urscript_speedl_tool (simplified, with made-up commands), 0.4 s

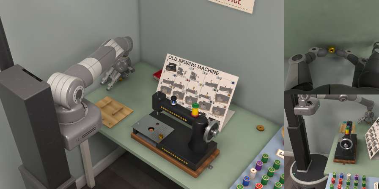R -165 1306 1818, -15 98 15, -73 0 -68, 24, tips 0 -25 158, 30 125 157, 0 22 160, -30 123 158. Base. Camera 1321, -1 62 79, 100 2 0

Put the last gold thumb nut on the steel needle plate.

speedl(in_tool([0.000, 0.000, 0.000, 0.00, 0.00, 0.00]), a=5)
rq_move(233)
set_thumb([0.000, -0.001, 0.000])
set_index([0.000, 0.000, 0.000])
set_middle([0.000, -0.004, 0.000])
set_ring([0.000, 0.000, 0.000])
set_base([0.000, 0.000, 0.000])
